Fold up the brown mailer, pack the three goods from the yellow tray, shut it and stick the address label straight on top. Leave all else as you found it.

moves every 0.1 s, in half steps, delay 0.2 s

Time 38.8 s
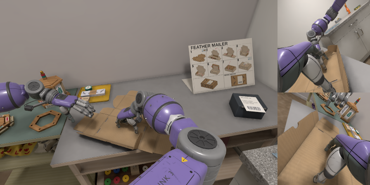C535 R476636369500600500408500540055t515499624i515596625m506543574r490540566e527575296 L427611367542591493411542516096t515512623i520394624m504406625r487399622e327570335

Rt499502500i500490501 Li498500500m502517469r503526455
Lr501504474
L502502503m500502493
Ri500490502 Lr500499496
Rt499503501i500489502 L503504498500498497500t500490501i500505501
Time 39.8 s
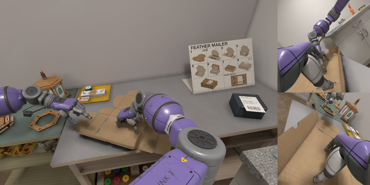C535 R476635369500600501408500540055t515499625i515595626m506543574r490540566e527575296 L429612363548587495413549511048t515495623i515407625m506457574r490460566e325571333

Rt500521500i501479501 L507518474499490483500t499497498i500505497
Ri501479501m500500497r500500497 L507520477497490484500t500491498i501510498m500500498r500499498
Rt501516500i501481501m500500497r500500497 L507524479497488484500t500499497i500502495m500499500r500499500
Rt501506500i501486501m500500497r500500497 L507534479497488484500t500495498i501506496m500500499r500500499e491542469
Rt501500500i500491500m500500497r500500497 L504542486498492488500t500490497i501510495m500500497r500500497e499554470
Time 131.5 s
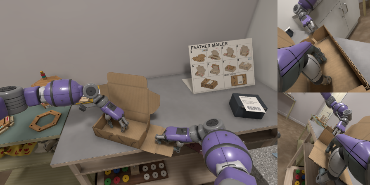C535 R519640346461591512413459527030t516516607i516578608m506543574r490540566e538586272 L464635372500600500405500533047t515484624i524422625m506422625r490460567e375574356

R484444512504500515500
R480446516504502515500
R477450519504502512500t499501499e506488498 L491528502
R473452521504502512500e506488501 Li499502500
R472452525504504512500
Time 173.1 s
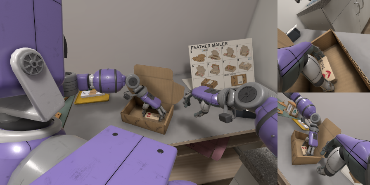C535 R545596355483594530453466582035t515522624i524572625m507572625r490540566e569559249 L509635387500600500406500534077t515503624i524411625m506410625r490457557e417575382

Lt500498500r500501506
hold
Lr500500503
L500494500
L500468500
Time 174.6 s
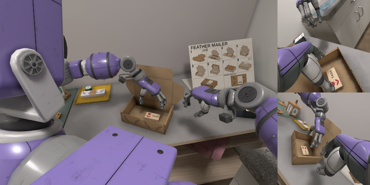C535 R545596355483594530453466582035t515522624i524572625m507572625r490540566e569559249 L508611384500600500406500533088t515504624i524402625m506402626r490459566e413563384

L458498515503494500500t500491500i500509500m500508500
L418496529506488501500t500488500i500512500m500511500e416486503
L396492540508484501500t500494500i500510500m500511500e395480500
L395492538508484501500t500491500i500504500m500504499r500500499e393486491
L395494538507482499500t500498500i500502500m500501500r500501500e398488484
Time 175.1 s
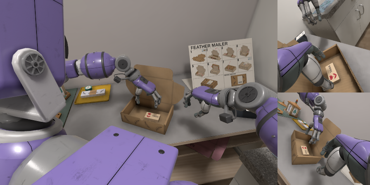C535 R545596355483594530453466582035t515522624i524572625m507572625r490540566e569559249 L500611387500600502404499530071t515496624i524410625m506409626r490459566e405562385

L395492538507482499500t500495500i500504500m500503500
L395494538507484502500t501485499i499510500m500510499r500500498
L398494538507484502500t500498500i500501500m500501500r500499500
L396494542507482502500t500504500i500497500m500498500r500500501
L400494544507482502500
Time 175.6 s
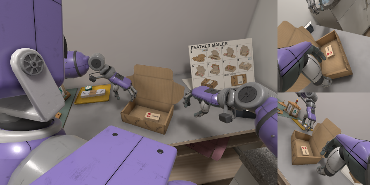C535 R545596355483594530453466582035t515522624i524572625m507572625r490540566e569559249 L472609397499600509401498515052t515486624i524419625m506418625r490460565e378559380

L405494558508482501500e437492463
L413496570508482501500t500502500e452492469
L420496579508482501500e466492476
L425498583508482501500
L426498587508482501500
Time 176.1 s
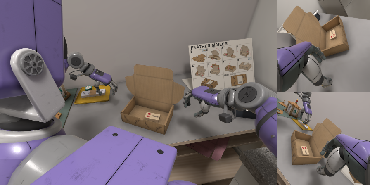C535 R545596355483594530453466582035t515522624i524572625m507572625r490540566e569559249 L447607411497599516400497498058t515490624i524417625m506416625r490460566e360557370

L429498585508482501500
L426498587508480501500
L428498586511480501500
L428496586511482501500
L431498583508482501500e510494510
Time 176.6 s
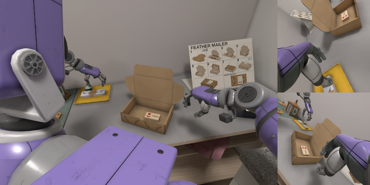C535 R545596355483594530453466582035t515522624i524572625m507572625r490540566e569559249 L428607432493597522402497482059t515490624i524417625m506416625r490460566e356558367

Re500496500 L428498586508480501500e514496512
L428498586511480501500
L429506585511482501500
L434524578508484501500
L457556552506488501500
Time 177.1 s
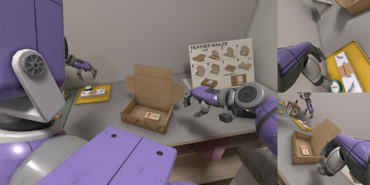C535 R545596355483594530453466582035t515522624i524572625m507572625r490540566e569559249 L409606455489595528406499465059t515490624i524417625m506416625r490460566e359558369

L478584527
L493566508
hold
R500500500 L502502499
hold
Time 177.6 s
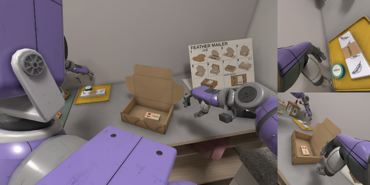C535 R545596355483594530453466582035t515522624i524572625m507572625r490540566e569559249 L399619466486594530409500458059t515490624i524417625m506416625r490460566e365564373

hold
hold
L502524496t500502500i500498500m500498500
L503546495
L503560495i500498500e507518502
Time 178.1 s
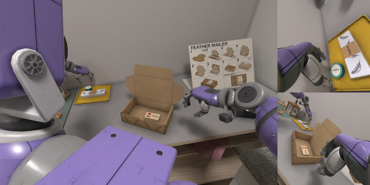C535 R545596355483594530453466582035t515522624i524572625m507572625r490540566e569559249 L399619466486594531409500458059t515490624i524416625m506416625r490460566e365564373

L502558499
L500544500
L500528500
L500512500
hold
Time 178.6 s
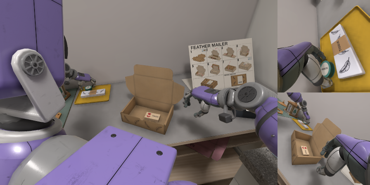C535 R545596355483594530453466582035t515522624i524572625m507572625r490540566e569559249 L399633466486594531409500458062t515492624i524414625m506414625r490460566e367569373

hold
Lt500497500i500503500m500503500
Lt500491500i500508500m500508500
Lt500498500i500501500m500501500
Lt500494500i500502500m500502500r500499499
Lt500499500i500502500m500502500r500499500
Lt500496500i500505500m500505500
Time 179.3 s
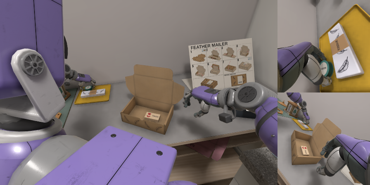C535 R545596355483594530453466582035t515522624i524572625m507572625r490540566e569559249 L399634466486594531409500458053t515487624i524418625m506418625r490460566e368570374

Lt500496500i500505500m500505500
Lt500500499i500501500m500502500
Lt500496500i500501500r500501499
Lt500491499i500503499m500503499r500500497
Lt501488499i500504500m500505499
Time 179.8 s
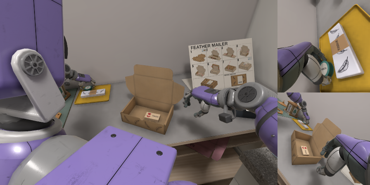C535 R545596355483594530453466582035t515522624i524572625m507572625r490540566e569559249 L399634466486594531409500458048t515485624i524423625m506422625r490459566e368570374

Lr500500497
Lt500489498i499506499m500507498r500500497
Lt500489498i499507499m500508498
Lr500500497
Lm500507499
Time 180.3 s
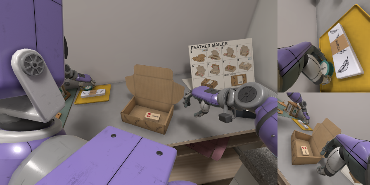C535 R545596355483594530453466582035t515522624i524572625m507572625r490540566e569559249 L399634466486594531409500458045t515483624i524424625m506422625r490459561e368570374

Lt501488498i500505499r500499497
hold
Lt500489499i500504500m500505499r500499498
L500496500t500490499r500499498
L500484500t500491499
L500470500i499504499r500499499
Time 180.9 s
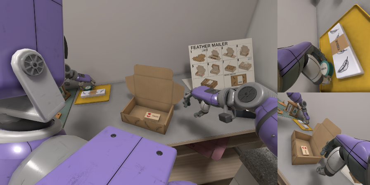C535 R545596355483594530453466582035t515522624i524572625m507572625r490540566e569559249 L399634466486594531409500458045t515483624i524424625m506423625r490458557e368570374

L500450500m500505499
L500436500t500492499
L500426500r500500501
L500430500
L500458500
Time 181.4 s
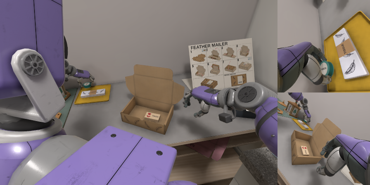C535 R545596355483594530453466582035t515522624i524572625m507572625r490540566e569559249 L399624466486594531409500458045t515483624i524424625m506422625r490457556e365566373

L500484500i500503500
L500498500
hold
L502498496500498500500
L515474483500494500500e483478491
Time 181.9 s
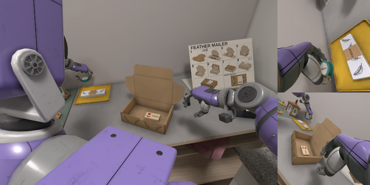C535 R545596355483594530453466582035t515522624i524572625m507572625r490540566e569559249 L399615466486594531409500458045t515483624i524424625m506422625r490457557e364562373

L532450464500488500500
L552456440500480500500
L565484425500476500500
L573498418500474500500
L573500416499472498500
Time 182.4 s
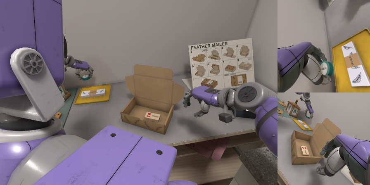C535 R545596355483594530453466582035t515522624i524572625m507572625r490540566e569559249 L405608459483594530413500450045t515483624i524424625m506422625r490457557e358558369

L577500413499472498500
L573500416499472498500
L576500416500472500500
L575500417500470500500e534498527
L575500417499470498500e547496534
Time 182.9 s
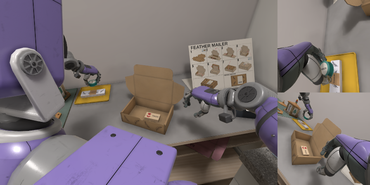C535 R545596355483594530453466582035t515522624i524572625m507572625r490540566e569559249 L424607437476594525427500431045t515483624i524424625m506422625r490457557e356557367

L573500418499472498500e558498538
L573500416498472501500e569502542
L575502417498474501500e586502544
L581502425500478500500
L587504438500482500500
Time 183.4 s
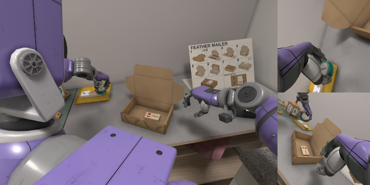C535 R545596355483594530453466582035t515522624i524572625m507572625r490540566e569559249 L442607416471594518447500415045t515483624i524424625m506422625r490457557e368557375

L597504448
L603506459e614506521
L603506466e614500511
L603508466
L603512466
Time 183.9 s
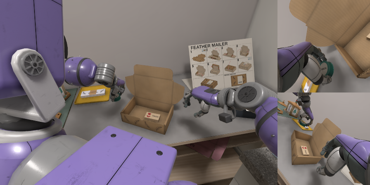C535 R545596355483594530453466582035t515522624i524572625m507572625r490540566e569559249 L466608400469594515458500409045t515483624i524424625m506422625r490457557e396559384

L593514469
L559512481
L522504492
hold
hold
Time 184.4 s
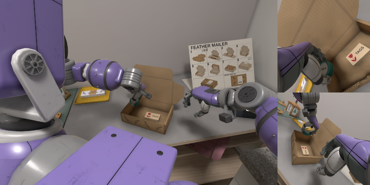C535 R545596355483594530453466582035t515522624i524572625m507572625r490540566e569559249 L489611393468594514458500409045t515483624i524424625m506422625r490457557e421562383

L501522504
L505544509e503516498
L503556510e505522496
L503552510e500522497
L503554510
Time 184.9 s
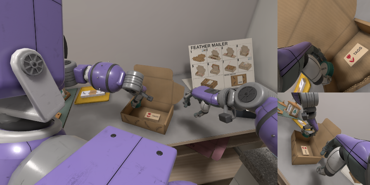C535 R545596355483594530453466582035t515522624i524572625m507572625r490540566e569559249 L490616393469594514458500409045t515483624i524424625m506422625r490457557e421564383

L506552511
L504542505
L501536502
L500530500
L500528500
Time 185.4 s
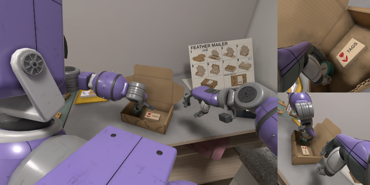C535 R545596355483594530453466582035t515522624i524572625m507572625r490540566e569559249 L491629396469594514458500409045t515483624i524424625m506422625r490457557e422570382

L500518500
hold
hold
Lt500494499m500503499
Lt500498500i500501500m500501500
Lt500501500i500499500m500499500
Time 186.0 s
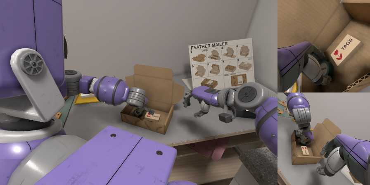C535 R545596355483594530453466582035t515522624i524572625m507572625r490540566e569559249 L491634396469594515458500409047t515484624i524423626m506422625r490457557e422573381

Lt500501500i500498500m500499500
Lt500502500i500498500m500498500
Lt500502500i500497500m500498500
Lt500505500i500494500m500495500r500501501
Lt500507500i500493500m500494500r500502505
Lt500505500r500502506
Lr500501506
Lr500501504
Lr500500503
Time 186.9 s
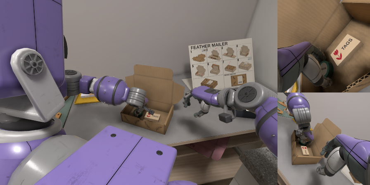C535 R545596355483594530453466582035t515522624i524572625m507572625r490540566e569559249 L491634396469594515458500409062t515491624i524415626m506415625r490459561e422573381

L500496500
L499470498r500500501e498480504
L498442497e496464508
L498426494
L496428488
